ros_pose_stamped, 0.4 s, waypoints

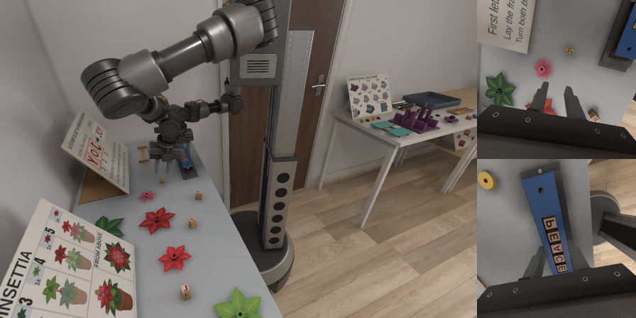R 352 -65 858, 0 0 -100, -96 -28 0, 43. L 404 168 925, 29 -8 -95, -92 -30 -26, 32. Base. Camera 194 921 1441, -10 -84 -54, -99 11 1
right_pose: {position: {x: 0.3516, y: -0.0654, z: 0.8576}, orientation: {x: -0.801, y: 0.599, z: -0.001, w: 0.001}}
right_gripper: {position: 0.0429}
left_pose: {position: {x: 0.4040, y: 0.1682, z: 0.9245}, orientation: {x: -0.792, y: 0.591, z: -0.143, w: 0.057}}
left_gripper: {position: 0.0317}
base: {forward: 0.0000, left: 0.0000, turn_left: 0.000}

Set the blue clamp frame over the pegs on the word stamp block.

right_pose: {position: {x: 0.3513, y: -0.0653, z: 0.8512}, orientation: {x: -0.801, y: 0.599, z: -0.001, w: 0.002}}
right_gripper: {position: 0.0330}
left_pose: {position: {x: 0.4038, y: 0.1683, z: 0.9245}, orientation: {x: -0.792, y: 0.591, z: -0.143, w: 0.057}}
